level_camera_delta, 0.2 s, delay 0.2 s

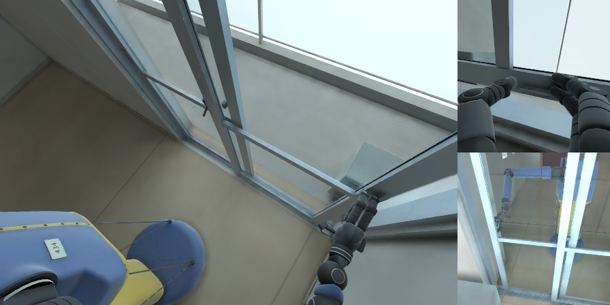R 323 796 125, 55 24 80, 12 -97 21, 66, tips 0 -45 177, 15 44 178, -15 44 178. Camera 1739, -14 91 39, 99 16 0

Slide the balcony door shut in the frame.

R558499461501502502501t500500500i500500500m500501500
